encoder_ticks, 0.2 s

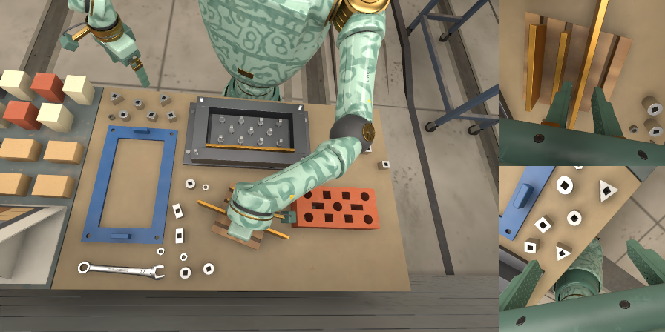R joints 123 62 -108 130 -113 103 -129, 392 -264 139, 0 0 -100, -29 -96 0, 110. L joints 83 22 -60 65 112 -129 -6, 623 184 86, 0 0 -100, 100 4 0, 27. Torso joints 282. Base. Camera 699 166 691, -33 -4 -94, -40 91 10
3448,2755,815,3529,765,3218,577,110,2993,2304,1363,2788,3325,580,1984,27,282,0,0,2048

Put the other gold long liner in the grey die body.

3448,2755,815,3529,765,3217,577,110,2966,2302,1368,2787,3285,613,1959,27,282,0,0,2048
